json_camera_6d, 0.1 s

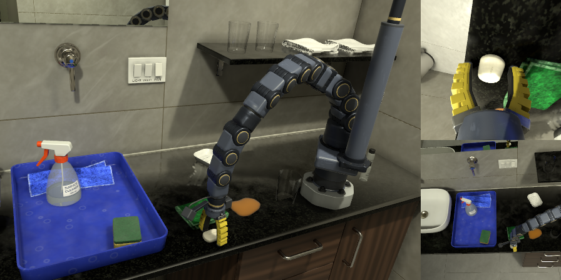R 6 240 974, -9 90 42, -62 -38 69, 51. Camera 1462, 10 -90 -42
{"arm": {"position": [0.006, 0.240, 0.974], "rotation": [-0.780, 0.201, -0.593, -0.620, -0.379, 0.687], "gripper": 0.051}}

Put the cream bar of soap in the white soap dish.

{"arm": {"position": [0.006, 0.244, 0.975], "rotation": [-0.776, 0.205, -0.597, -0.625, -0.380, 0.682], "gripper": 0.049}}
